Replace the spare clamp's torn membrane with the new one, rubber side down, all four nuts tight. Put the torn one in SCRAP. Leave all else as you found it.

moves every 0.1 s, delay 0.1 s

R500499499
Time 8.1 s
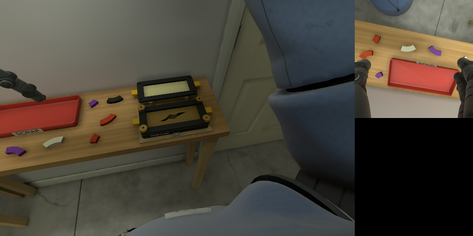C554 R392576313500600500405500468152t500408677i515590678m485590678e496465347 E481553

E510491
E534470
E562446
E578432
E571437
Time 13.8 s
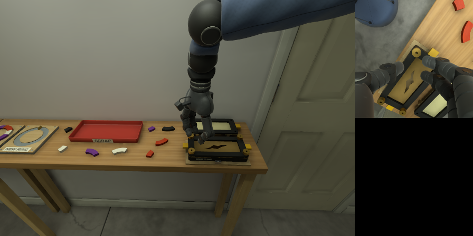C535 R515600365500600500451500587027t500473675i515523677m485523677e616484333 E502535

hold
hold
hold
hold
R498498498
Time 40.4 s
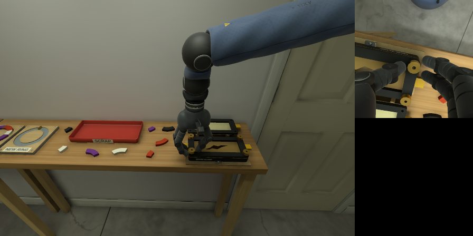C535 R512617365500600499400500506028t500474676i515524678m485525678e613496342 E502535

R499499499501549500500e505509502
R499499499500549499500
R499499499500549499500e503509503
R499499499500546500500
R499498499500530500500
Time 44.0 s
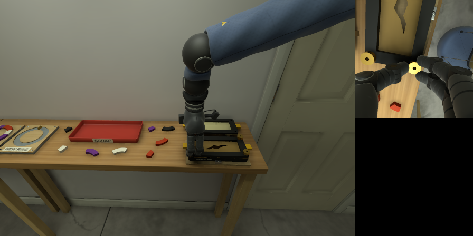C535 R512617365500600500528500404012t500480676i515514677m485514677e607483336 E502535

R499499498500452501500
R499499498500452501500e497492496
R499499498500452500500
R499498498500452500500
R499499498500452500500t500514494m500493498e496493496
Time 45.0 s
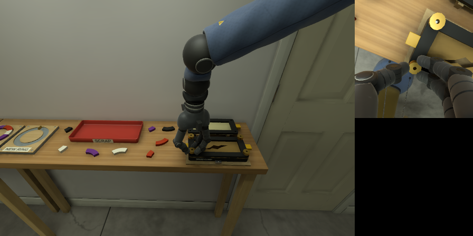C535 R512617365500600500588500548011t500481675i515515678m485515677e601473331 E502535

R499499499500452500500
R499499499500452500500e494492496
R500499499500452501500
R499499499500452501500e493491495
R499499499500463500500
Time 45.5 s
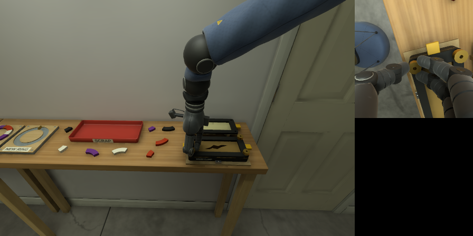C535 R512617365500600500517500599011t500481675i515515678m485515677e597468328 E502535

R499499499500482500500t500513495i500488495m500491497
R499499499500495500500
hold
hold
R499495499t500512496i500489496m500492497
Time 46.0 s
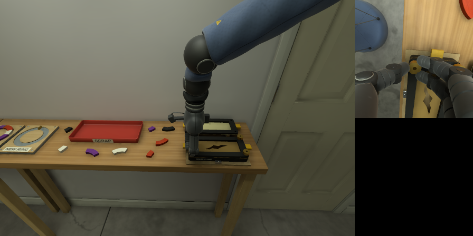C535 R512618365500600500501500600011t500481675i515515678m485514677e595467328 E502535

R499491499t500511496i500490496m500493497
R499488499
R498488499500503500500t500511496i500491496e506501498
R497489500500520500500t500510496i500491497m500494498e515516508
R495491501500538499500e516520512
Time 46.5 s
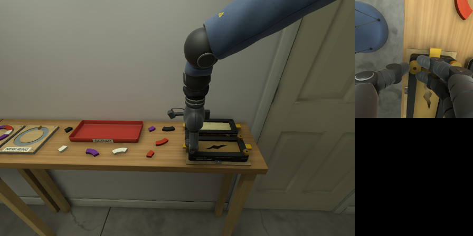C535 R512612365500600500513500599011t500481676i515514677m485514677e599467327 E502535

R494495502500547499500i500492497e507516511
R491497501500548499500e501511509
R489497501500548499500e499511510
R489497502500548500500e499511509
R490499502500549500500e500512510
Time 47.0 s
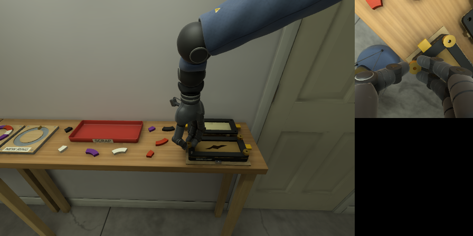C535 R508611366500600500585500553011t500481676i515514678m485515677e600474332 E502535

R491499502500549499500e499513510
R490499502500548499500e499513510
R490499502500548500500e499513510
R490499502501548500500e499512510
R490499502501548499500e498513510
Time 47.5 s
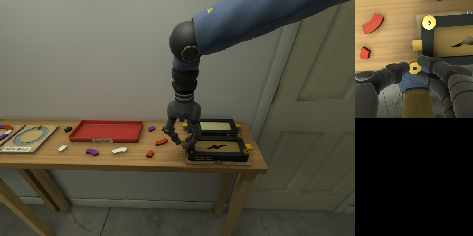C535 R503611368500600500594500466011t500481676i515514678m485515677e599479337 E502535

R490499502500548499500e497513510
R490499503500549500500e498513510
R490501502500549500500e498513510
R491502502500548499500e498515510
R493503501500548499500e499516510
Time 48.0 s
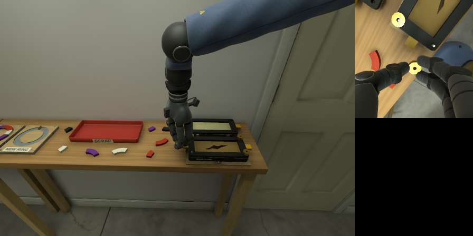C535 R498612370500600500524500403011t500481676i515514678m485515677e597485342 E502535

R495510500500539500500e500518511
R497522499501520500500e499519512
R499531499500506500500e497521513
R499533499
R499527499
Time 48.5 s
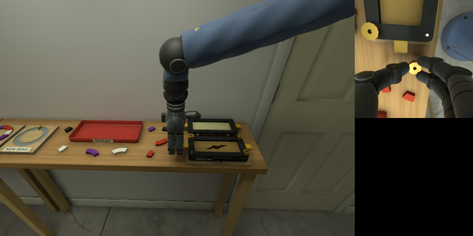C535 R497624370500600499496499400011t500481676i515514678m485515677e596495348 E502535

R499517498
R499507499
hold
hold
R499500499t500507497i500493497m500495498
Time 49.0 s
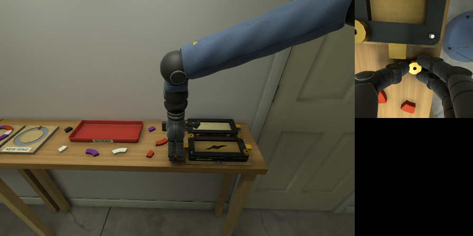C535 R497629370500600500497500400011t500481676i515514677m485515677e596499350 E502535

Rt500503499i500497499m500498499
Rt500499500i500501500m500501500
R499498499t500498500i500502500m500502500
R499491499t500497500i500504500m500504500
R499483499t500496500i500504500m500505500
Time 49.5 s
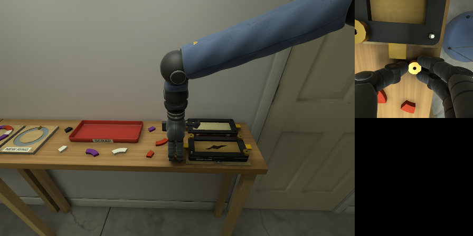C535 R497628370500600500497500400016t500478676i515517678m485517677e596498349 E502535

R499475499t500492500i500511500m500511500
R499471499t500494501m500509501e502483490
R499470499e501481489
R499471500500503499500
R503478504500519499500
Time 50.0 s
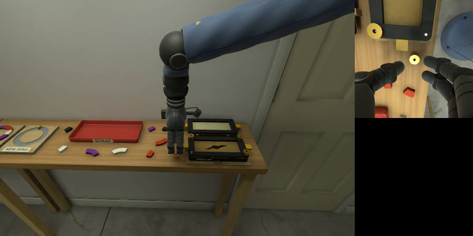C535 R497614370500600500495500400034t500471677i515527678m485527678e597489344 E502535

R508486508500537500500m500501500
R513494513500545500500e515511500
R515498517500546499500e514511501
R516499518500546499500e513511501
R516499517500546499500e509497495
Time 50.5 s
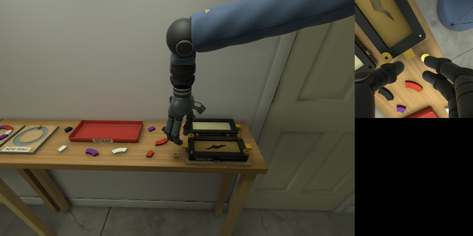C535 R504610377500600500427500432034t500471677i515528678m485527678e604493344 E502535

R516499517500546499500e509495494
R515499517500546499500e510505499
R514503515501546499500e512515503
R510507511501543499500e507509502
R505513505500527500500e499499500
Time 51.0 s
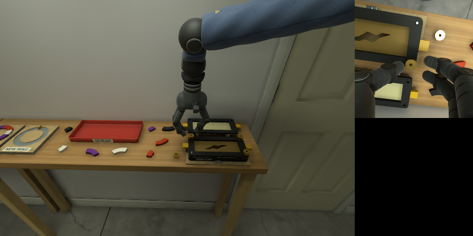C535 R513612386500600500401500510034t500471677i515528678m485527678e608494342 E502535

R500516500e496500502
R498514498e498506504
R499509499
hold
R500500499
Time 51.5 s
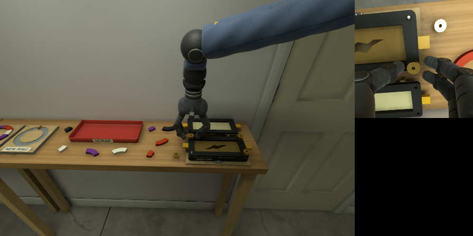C535 R513618386500600500402500518034t500471677i515528678m485527678e607495343 E502535

hold
Rt500499500
Rt500504500i500497500m500496500
R499498499t500505500i500496500m500495500
R499495499m500495500
Rt500505500i500496500m500495500
Rt500505500i500496500m500495500
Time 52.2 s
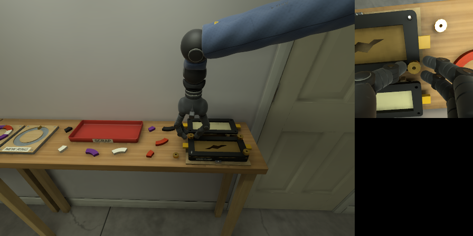C535 R513617386500600500402500518025t500476676i515524678m485523678e607494343 E502535

Rt500505500i500496500m500495500
Rt500499500i500496501m500495500
Ri500496501m500495500
Ri500496500m500495500
Ri500494500m500495500
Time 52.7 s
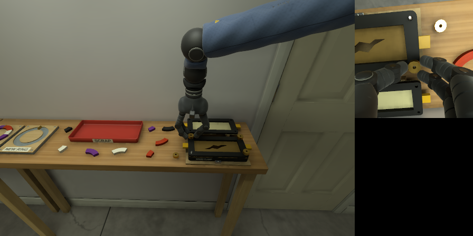C535 R513617386500600500402500518018t500477677i515519679m485516678e607494343 E502535

R499499499500497500500i500494500m500499500
R499499499500480500500i500495500m500501500
R500499499500462500500t500504499i500498499m500496499e495491497
R499499499501453500500t500510497i500493497m500492497
R499499499501451500500t500515494i500489494m500487495e494489496
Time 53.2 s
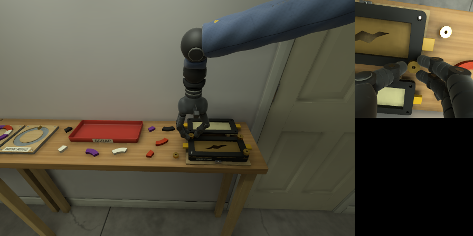C535 R513617386500600500402500481015t500477677i515516679m485514678e606491342 E502535

R499499499500451500500t500517493i500486494m500486494
R499499499500451500500t500516494e493488496
R499498499500451501500
R499498498500451501500e493488495
R499499499500451500500
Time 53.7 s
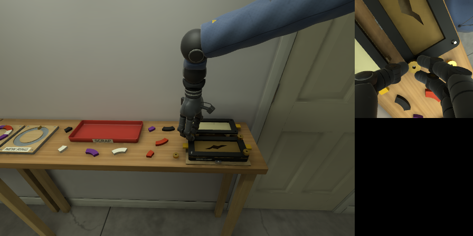C535 R513617387500600500455500411012t500479676i515515678m485512678e602484339 E502535

R499499499501451500500
R499499499500451500500e492488495
R499499499500451500500
R499499499500450500500e490487495
R499499499500449501500
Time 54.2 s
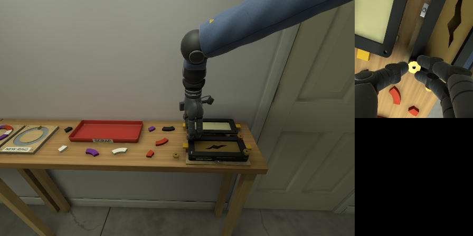C535 R513617387501600500543500410012t500479676i515515678m485512678e596477336 E502535

R499499499500449501500e489487494
R499499499500449501500
R499499499500449500500
R499499499500449500500e486488494
R499499499500449501500
